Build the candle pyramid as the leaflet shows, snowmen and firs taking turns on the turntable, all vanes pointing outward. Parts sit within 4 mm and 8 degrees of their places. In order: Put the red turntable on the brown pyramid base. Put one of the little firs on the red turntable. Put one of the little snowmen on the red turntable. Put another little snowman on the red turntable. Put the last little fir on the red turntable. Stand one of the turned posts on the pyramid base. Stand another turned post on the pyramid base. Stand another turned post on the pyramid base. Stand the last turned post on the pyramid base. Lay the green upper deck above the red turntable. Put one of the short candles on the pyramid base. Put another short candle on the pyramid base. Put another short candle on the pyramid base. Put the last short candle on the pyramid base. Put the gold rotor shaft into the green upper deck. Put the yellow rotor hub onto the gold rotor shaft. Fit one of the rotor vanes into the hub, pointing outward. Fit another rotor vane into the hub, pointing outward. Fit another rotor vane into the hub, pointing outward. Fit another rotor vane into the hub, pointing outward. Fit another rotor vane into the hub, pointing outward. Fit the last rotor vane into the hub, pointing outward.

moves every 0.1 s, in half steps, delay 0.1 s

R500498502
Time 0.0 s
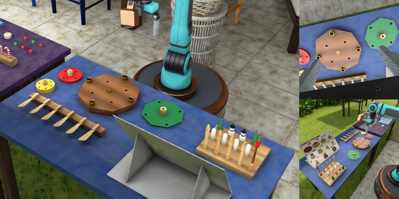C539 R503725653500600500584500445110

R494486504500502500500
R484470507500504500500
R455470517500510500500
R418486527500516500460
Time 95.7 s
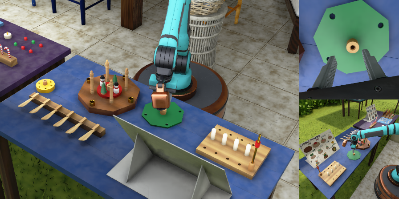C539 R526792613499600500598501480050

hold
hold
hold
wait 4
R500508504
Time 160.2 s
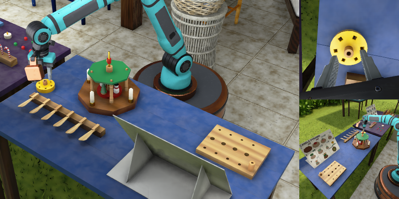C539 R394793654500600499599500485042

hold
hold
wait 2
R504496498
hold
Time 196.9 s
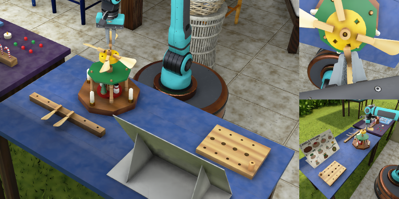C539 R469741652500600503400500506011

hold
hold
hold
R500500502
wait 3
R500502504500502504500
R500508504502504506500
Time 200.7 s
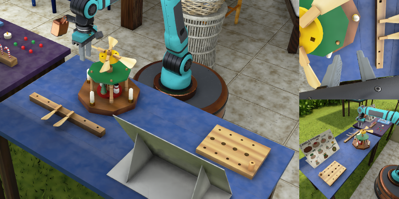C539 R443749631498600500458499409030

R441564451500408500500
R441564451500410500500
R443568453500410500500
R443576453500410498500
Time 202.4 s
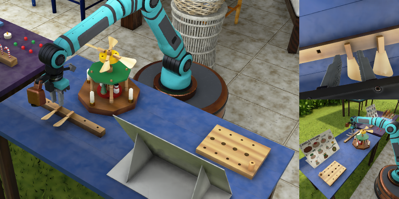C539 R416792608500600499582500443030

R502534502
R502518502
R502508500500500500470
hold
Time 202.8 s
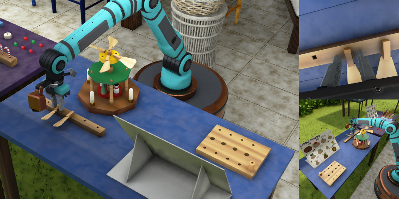C539 R416797608500600500582500443030

hold
hold
R502494500
R502478500
R502456502500498502500
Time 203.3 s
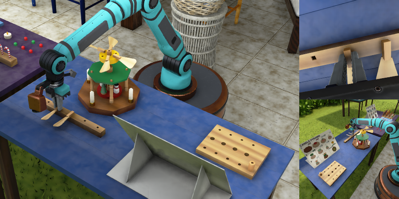C539 R416798608500600500582500443011

R506420504500492502500
R511388511500482502500
R525368521500460500500
R538354532500438500500
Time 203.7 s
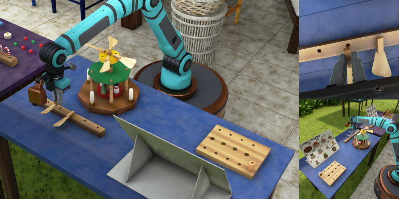C539 R417787609499600500585500447011

R550348541500420500500
R556350543500410500500
R558358545500406500500
R563366548500404498500
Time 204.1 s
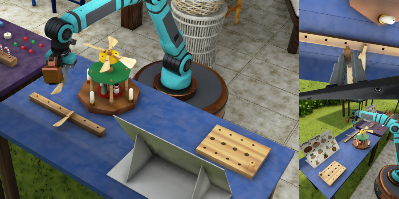C539 R424762615499600499599501486011

R571384550500404498500
R579400551500404498500
R587418551500404498500
R593432551500404500500
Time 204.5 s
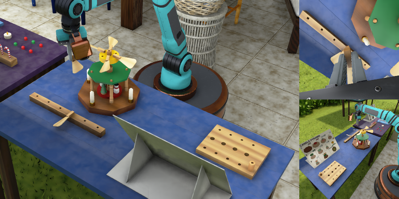C539 R435742623500600499591501543011

R595446553500404500500
R597456554500404500500
R599466554502404498500
R599476554502404498500
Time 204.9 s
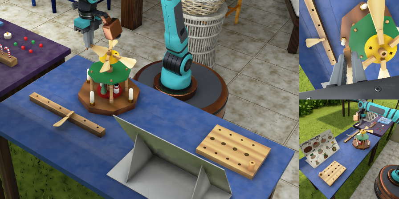C539 R451732632500600498553501585011

R599490554502404498500
R595506551502404498500
R586530545502410498500
R570552538502418498500
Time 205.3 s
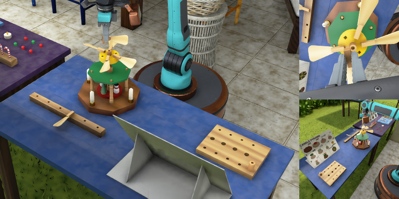C539 R468729641501600500498500600011

R547562525500442498500
R525558515500464498500
R510538507
hold
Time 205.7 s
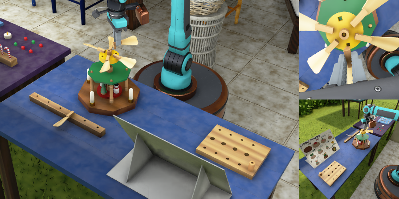C539 R477740646502600501458500591011

hold
R502498502
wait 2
R502506502
R504516502
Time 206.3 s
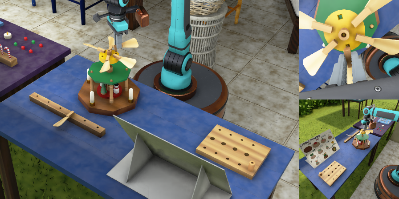C539 R477742646502600501458500591011

R504522502500500502500
R504524502
R502526502
R502524502
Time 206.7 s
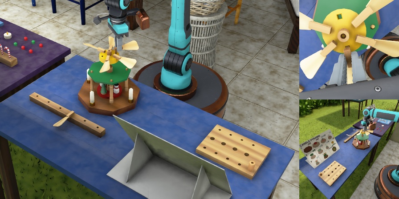C539 R478745646502600501458499591011

R500516502
hold
hold
hold
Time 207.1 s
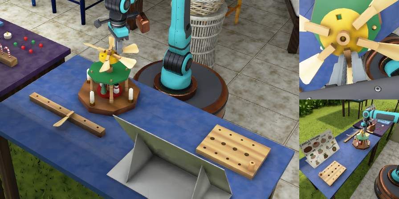C539 R478748646501600501458499591011

R502498500500500500511
hold
hold
R500498502
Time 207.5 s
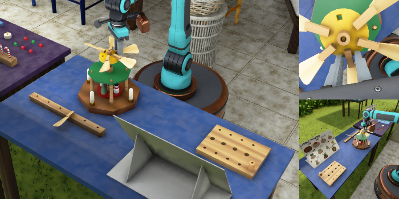C539 R478748646501600501458499591022

R500494502
R500474502
R496452500500506500500
R483436489498522500500
R463434474498542500500
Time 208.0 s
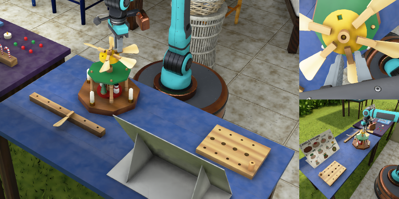C539 R477742645501600501461500592022

R444454459500564500500
R433476446500578502500
R429502440500588502500
R429518438500590502508
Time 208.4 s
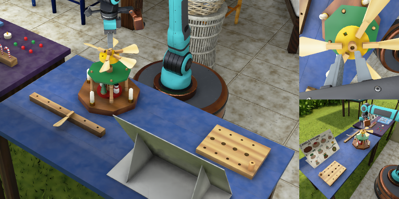C539 R466737637501600500502500600022

R433530440500592500500
R435540440498590502500
R439548442498590502500
R443554443498590502500
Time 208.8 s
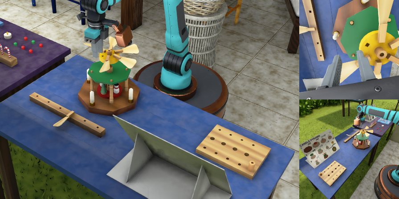C539 R456742627501600500548499588030

R445558445500590500500
R447562445500590502500
R451566445500590502500
R453570447500590502500
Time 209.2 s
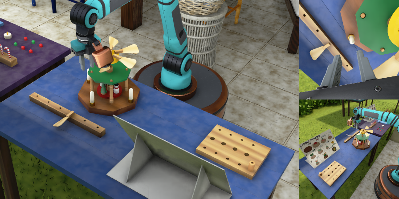C539 R447753618501600500586499550030

R455576447500590502500
R457580449500590502500
R457588449498590502500
R459594452498590500500
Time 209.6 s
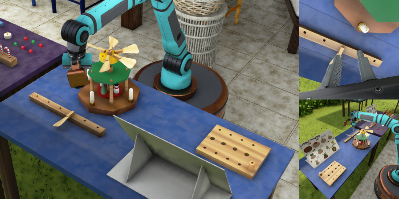C539 R439766608500600500600500498030

R459602454498584500500
R462602460500574500500
R474588470500554502500
R485566483500532502500
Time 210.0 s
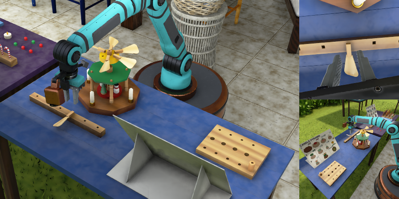C539 R432784600501600500588499452030

R496536494500514502500
R500514500
hold
hold
